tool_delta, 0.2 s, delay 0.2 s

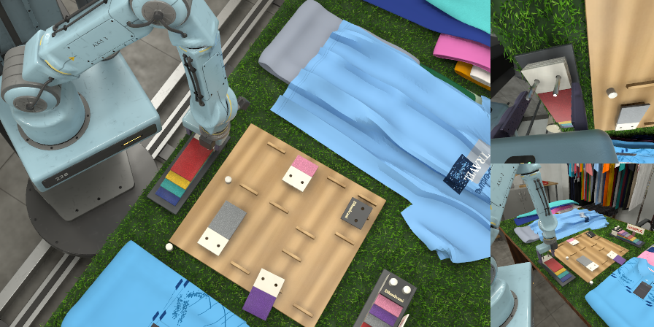R -36 1373 632, 0 100 -1, 86 -1 -51, 67. Base. Camera 2179, 2 92 39, 100 -2 0

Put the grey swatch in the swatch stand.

R452544458500500501505
